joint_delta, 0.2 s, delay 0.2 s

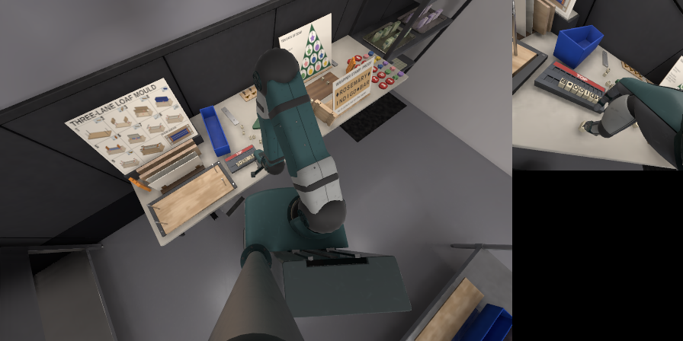R joints -22 53 145 -56 9, 367 146 69, -2 10 -100, 97 25 1, 15, tips 15 25 124, 15 68 125, 7 44 74. Torso joints 827. Base. Head -3 68. Camera -3 170 893, 37 -2 -93, -5 -100 0

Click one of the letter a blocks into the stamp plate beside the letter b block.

R514534489479497499t500500500i500500500m500500500 B500500500
